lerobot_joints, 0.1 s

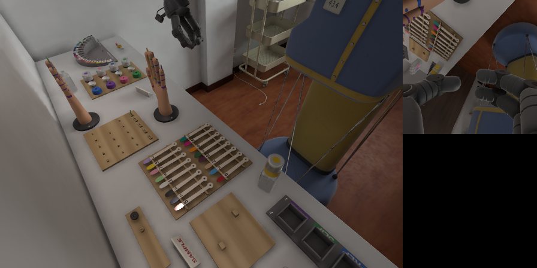R joints 130 81 -122 131 -61 37 -70, 506 -305 1017, -8 63 -77, -77 -53 -36, 22, tips 0 -25 158, 15 19 160, -15 19 160. Torso joints 614. Base. Camera 853 332 1365, -32 -58 -75, -85 53 -5
{"j1.pos": 130.5, "j2.pos": 81.4, "j3.pos": -121.8, "j4.pos": 131.1, "j5.pos": -61.2, "j6.pos": 36.9, "j7.pos": -70.0, "grip.pos": 14, "thumb_x.pos": 0.0, "thumb_y.pos": -25.4, "thumb_z.pos": 158.5, "index_x.pos": 15.2, "index_y.pos": 18.6, "index_z.pos": 160.1, "middle_x.pos": -15.2, "middle_y.pos": 18.9, "middle_z.pos": 159.8, "t1.pos": 613.6, "forward.pos": 0.0, "left.pos": 0.0, "turn_left.pos": 0.0}

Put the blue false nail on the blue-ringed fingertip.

{"j1.pos": 126.8, "j2.pos": 88.7, "j3.pos": -123.1, "j4.pos": 133.2, "j5.pos": -58.6, "j6.pos": 35.8, "j7.pos": -79.7, "grip.pos": 12, "thumb_x.pos": 0.0, "thumb_y.pos": -21.7, "thumb_z.pos": 158.4, "index_x.pos": 15.2, "index_y.pos": 18.3, "index_z.pos": 160.1, "middle_x.pos": -15.2, "middle_y.pos": 19.1, "middle_z.pos": 160.0, "t1.pos": 613.6, "forward.pos": 0.0, "left.pos": 0.0, "turn_left.pos": 0.0}
